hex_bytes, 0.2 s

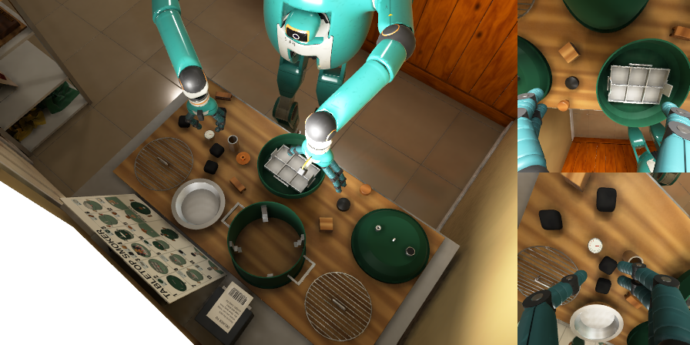R -228 1093 684, 1 100 1, 100 -1 -2, 43, tips 0 -33 145, 12 27 146, -12 27 146. L 96 1044 495, 1 100 0, -77 1 63, 126, tips 0 88 137, 12 -87 138, -12 -87 139. Base. Camera 2087, -6 90 42, 100 6 0

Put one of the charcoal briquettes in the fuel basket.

6F579190C7FB7F378FC3480082A7FD800811804800811804800800800800800800000800800800800800800800800800800800800
